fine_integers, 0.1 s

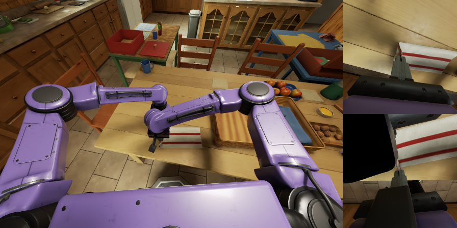R 364 36 112, 9 -1 -100, -9 -100 0, 3. L 467 31 112, -9 1 -100, -9 -100 0, 3. Base. Camera 121 -5 685, 57 -4 -82, -6 -100 0
36407,3589,11233,31308,-1453,1412,261,46674,3096,11160,-31298,1387,1435,256,0,0,0

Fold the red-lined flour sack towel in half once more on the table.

36223,1130,12889,31583,-1353,1436,211,46620,616,12800,-31024,1503,1433,60,0,0,-2
